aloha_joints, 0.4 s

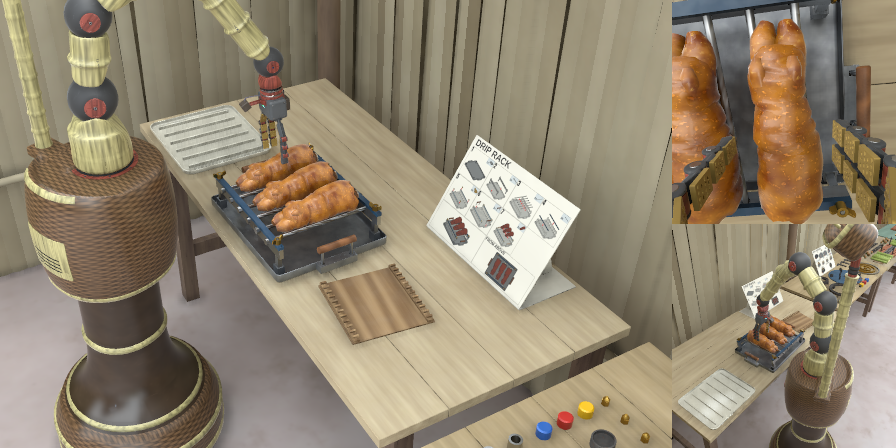R joints 31 6 38 103 -3 31 -5, 442 -255 187, 1 -4 -100, 40 92 -3, 98. Torso joints 282. Base. Camera -1076 -1767 1462, 62 53 -58, 65 -76 0
[0.541, 0.107, 0.659, 1.793, -0.055, 0.546, -0.084, 0.74, 0.282, 0.000, 0.000, 0.000]

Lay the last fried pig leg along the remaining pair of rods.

[0.539, 0.005, 0.561, 1.803, -0.043, 0.745, -0.098, 0.74, 0.282, 0.000, 0.000, 0.000]
